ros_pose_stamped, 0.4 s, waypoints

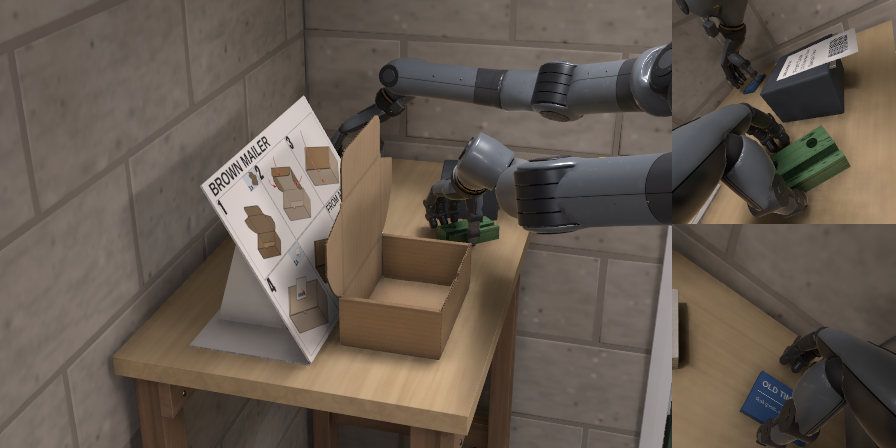R 598 -695 30, 4 6 -100, 96 -27 2, 77, tips 17 0 123, 28 93 124, 6 94 125, -17 94 121. L 403 -398 23, -5 -13 -99, -45 89 -10, 61, tips 17 -10 124, 27 -88 125, 6 -87 125, -16 -87 121. Base. Camera 530 1206 773, 6 -91 -42, -100 -5 -2
right_pose: {position: {x: 0.5977, y: -0.6951, z: 0.0297}, orientation: {x: -0.798, y: -0.602, z: -0.033, w: 0.014}}
right_gripper: {position: 0.0766}
right_thumb: {thumb_x: 0.0169, thumb_y: 0.0001, thumb_z: 0.1235}
right_index: {index_x: 0.0278, index_y: 0.0928, index_z: 0.1245}
right_middle: {middle_x: 0.0056, middle_y: 0.0935, middle_z: 0.1246}
right_ring: {ring_x: -0.0168, ring_y: 0.0940, ring_z: 0.1211}
left_pose: {position: {x: 0.4025, y: -0.3981, z: 0.0234}, orientation: {x: 0.232, y: -0.970, z: 0.060, w: 0.038}}
left_gripper: {position: 0.0613}
left_thumb: {thumb_x: 0.0170, thumb_y: -0.0098, thumb_z: 0.1236}
left_index: {index_x: 0.0273, index_y: -0.0881, index_z: 0.1251}
left_middle: {middle_x: 0.0056, middle_y: -0.0870, middle_z: 0.1246}
left_ring: {ring_x: -0.0162, ring_y: -0.0867, ring_z: 0.1210}
base: {forward: 0.0000, left: 0.0000, turn_left: 0.000}

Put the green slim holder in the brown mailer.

right_pose: {position: {x: 0.5977, y: -0.6951, z: 0.0298}, orientation: {x: -0.798, y: -0.602, z: -0.033, w: 0.014}}
right_gripper: {position: 0.0767}
right_thumb: {thumb_x: 0.0170, thumb_y: -0.0004, thumb_z: 0.1236}
right_index: {index_x: 0.0274, index_y: 0.0930, index_z: 0.1244}
right_ring: {ring_x: -0.0170, ring_y: 0.0948, ring_z: 0.1211}
left_pose: {position: {x: 0.4027, y: -0.3979, z: 0.0237}, orientation: {x: 0.232, y: -0.970, z: 0.060, w: 0.037}}
left_gripper: {position: 0.0454}
left_thumb: {thumb_x: 0.0169, thumb_y: -0.0201, thumb_z: 0.1236}
left_index: {index_x: 0.0261, index_y: -0.0789, index_z: 0.1251}
left_middle: {middle_x: 0.0056, middle_y: -0.0761, middle_z: 0.1246}
left_ring: {ring_x: -0.0151, ring_y: -0.0751, ring_z: 0.1210}
